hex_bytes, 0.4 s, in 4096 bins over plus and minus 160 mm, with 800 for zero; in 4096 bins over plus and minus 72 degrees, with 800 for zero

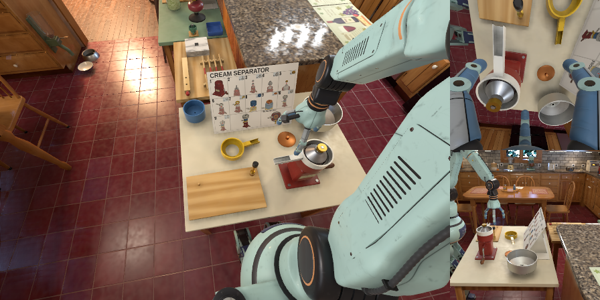R 260 538 357, -1 100 -1, 22 1 98, 136, tips 0 -76 146, 66 38 146, -65 38 146. Base. Camera 794, 0 88 47, 100 0 0

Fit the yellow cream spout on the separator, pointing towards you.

8008008008008008000938008008008008008008008008008CD9307B8
